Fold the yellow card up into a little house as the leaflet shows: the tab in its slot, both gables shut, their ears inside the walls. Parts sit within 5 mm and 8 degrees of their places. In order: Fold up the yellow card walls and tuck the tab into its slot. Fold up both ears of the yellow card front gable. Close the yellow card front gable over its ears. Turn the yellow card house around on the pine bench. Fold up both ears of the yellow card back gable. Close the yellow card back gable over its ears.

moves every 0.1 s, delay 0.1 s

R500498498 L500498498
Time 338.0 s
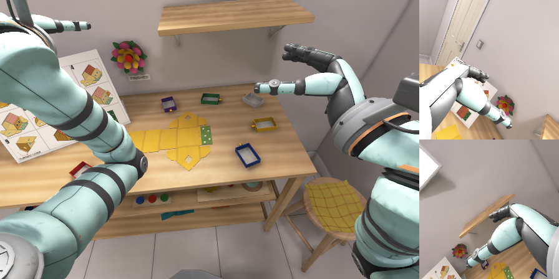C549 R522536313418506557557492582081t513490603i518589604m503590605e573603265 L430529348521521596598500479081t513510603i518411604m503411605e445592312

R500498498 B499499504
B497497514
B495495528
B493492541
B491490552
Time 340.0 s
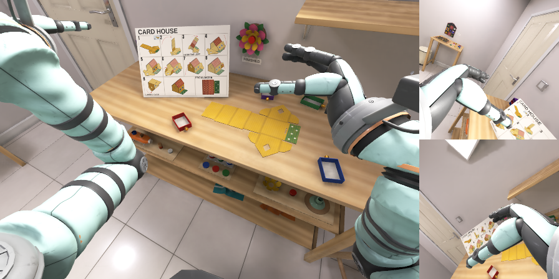C549 R522536313418506557557492582081t513490603i518589604m503590605e573603264 L429529348521521595598500479081t513510603i518411604m503411605e445592311

R501503502501500497500e514498497 L505493505501506508500t500498501i500502501m500503500
R501510507501500494500e522499494 L511489515502512518500t500492501i500508501m500508500
R501514510501500492500 L515488521503517524500t500489501i500511501m500512500
R501515512502500491500 L517490522504520527500t500488500i500512500m500512500
R501516512502500490500 L518493520505521528500t500488500i500511500m500512500
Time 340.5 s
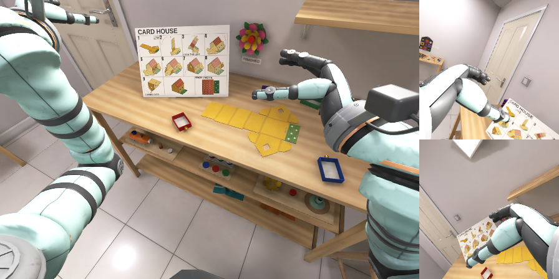C549 R522542318419514557555484582081t513490603i518589604m503590605e581603262 L436525356534527590585532458065t513500605i518422606m503422605e423592308

R502517512502500489500 L519496518507523527500t500488500i500511500m500512500
R503519513502500488500 L522501517509525526500t500486500i500512500m500512500
R504520514502500488500 L524507516510526523500t500487500i500511500m500512500
R504520515502500488500 L522513510510527517500t500499500i500502500m500502500
R504520515502500488500e516495493 L518518503508528509500t500492499i500505499m500503499
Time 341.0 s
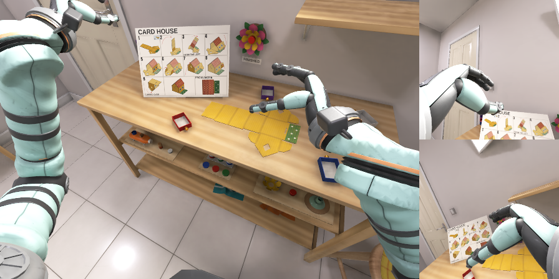C549 R523554326424529558550469581081t513490603i518589604m503590605e589603257 L448528365558535574537569438033t513483605i518438606m504438605e400592295

R504519514502500489500e515495494 L513528496503528495500t499500500i500503500m500502500
R505519513502500488500e513495495 L510538491497527483500t500496500i500505500m500505500
R505520513500499488500e514492498 L505539490493525476500t500498500
R505520514498497488500 L500535491490522473500t501488497i500507498m500503499
R505519514497496488500 L495529492487517472500t500499500i500501500m500501500
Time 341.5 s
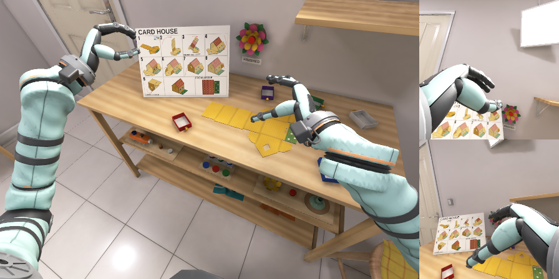C549 R526565334431543558541458581081t513490603i518589604m503590605e595601255 L454545362590517540523559423026t513480604i518442605m504441605e396601281

R506519514496496488500 L493525491485513471500t500494499i500505499m500503499
R506520514496496488500 L492522489483512471500t501488497i500509498m500505499
R506519513496496488500 L492520488483511471500t500503501i500498501m500500501
R506519513496496487500 L492520488483511471500i500495501m500498501
R506520514496496487500 L492520489483512471500
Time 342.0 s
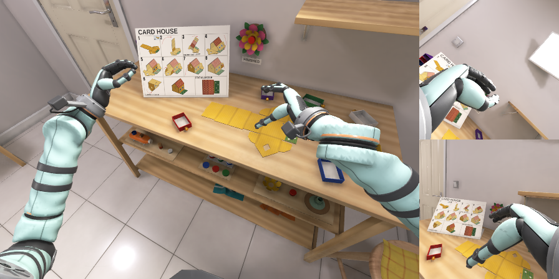C549 R529579343440564548523456587081t513490603i518589604m503590605e602591258 L448558355593467518524514404018t513475604i518445605m504443605e401614263

R506520514496496488500 L492521490484510470500
R507519513496495488500 L492521492484508470500
R508519512495495487500 L491521493484508470500
R508519512494495486500 L490520493484507469500
R509519512494495486500e502477512 L489520494484506469500
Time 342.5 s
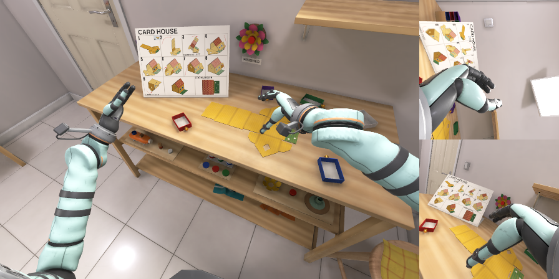C549 R533591351455581536504461592081t513490603i518589604m503590605e604581263 L442569352563426522504475403024t513479605i518443605m504442605e413623251

R510519511494495487500 L490521496483506470500
R510519511494495487500 L493523496483506470500
R511519510494495486500 L497525497483506470500
R511519510494495486500 L503529499481503471500
R512519510495497487500 L510534500478499473500
